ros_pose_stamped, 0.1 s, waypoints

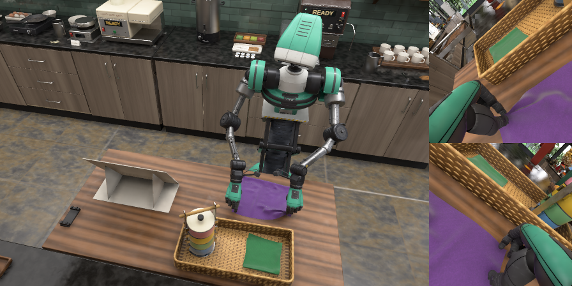R 651 -210 815, 0 2 -100, 100 -1 0, 28, tips 15 17 124, 15 76 125, 6 44 74, -10 40 66, -22 39 59. L 659 47 849, -1 0 -100, -100 0 1, 0, tips 14 -39 125, 16 -53 126, 6 -45 63, -10 -43 56, -22 -42 51. Base. Camera 1593 -157 2103, -73 -13 -67, -19 98 1
right_pose: {position: {x: 0.6512, y: -0.2102, z: 0.8146}, orientation: {x: -0.709, y: -0.705, z: -0.007, w: 0.005}}
right_gripper: {position: 0.0276}
right_thumb: {thumb_x: 0.0148, thumb_y: 0.0174, thumb_z: 0.1239}
right_index: {index_x: 0.0154, index_y: 0.0760, index_z: 0.1254}
right_middle: {middle_x: 0.0064, middle_y: 0.0439, middle_z: 0.0739}
right_ring: {ring_x: -0.0097, ring_y: 0.0399, ring_z: 0.0659}
right_little: {little_x: -0.0216, little_y: 0.0387, little_z: 0.0591}
left_pose: {position: {x: 0.6587, y: 0.0472, z: 0.8485}, orientation: {x: 0.709, y: -0.705, z: -0.001, w: 0.004}}
left_gripper: {position: 0.0000}
left_thumb: {thumb_x: 0.0144, thumb_y: -0.0388, thumb_z: 0.1250}
left_index: {index_x: 0.0163, index_y: -0.0532, index_z: 0.1261}
left_middle: {middle_x: 0.0063, middle_y: -0.0447, middle_z: 0.0630}
left_ring: {ring_x: -0.0101, ring_y: -0.0430, ring_z: 0.0559}
left_little: {little_x: -0.0218, little_y: -0.0421, little_z: 0.0508}
base: {forward: 0.0000, left: 0.0000, turn_left: 0.000}

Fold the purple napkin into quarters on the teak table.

right_pose: {position: {x: 0.6497, y: -0.2117, z: 0.8052}, orientation: {x: -0.709, y: -0.705, z: 0.007, w: 0.012}}
right_gripper: {position: 0.0285}
right_thumb: {thumb_x: 0.0150, thumb_y: 0.0169, thumb_z: 0.1241}
right_index: {index_x: 0.0144, index_y: 0.0763, index_z: 0.1254}
right_middle: {middle_x: 0.0064, middle_y: 0.0439, middle_z: 0.0738}
right_ring: {ring_x: -0.0097, ring_y: 0.0398, ring_z: 0.0660}
right_little: {little_x: -0.0213, little_y: 0.0392, little_z: 0.0586}
left_pose: {position: {x: 0.6608, y: 0.0467, z: 0.8460}, orientation: {x: 0.708, y: -0.706, z: -0.004, w: 0.005}}
left_thumb: {thumb_x: 0.0175, thumb_y: -0.0619, thumb_z: 0.1160}
left_index: {index_x: 0.0210, index_y: -0.0304, index_z: 0.1163}
left_middle: {middle_x: 0.0063, middle_y: -0.0447, middle_z: 0.0629}
left_ring: {ring_x: -0.0102, ring_y: -0.0433, ring_z: 0.0558}
left_little: {little_x: -0.0207, little_y: -0.0404, little_z: 0.0519}
base: {forward: 0.0000, left: -0.0006, turn_left: 0.000}
